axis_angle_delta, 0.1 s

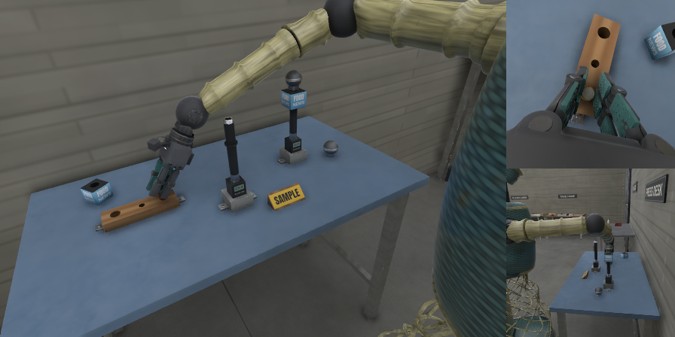R 825 143 62, 19 54 -82, 94 -33 0, 21. Base. Camera 167 455 526, 58 -62 -53, -75 -66 -6

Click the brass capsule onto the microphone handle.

position: 0.0 0.0 0.9; rotation: 0.64 -0.48 0.59 0.1; gripper: 0.9
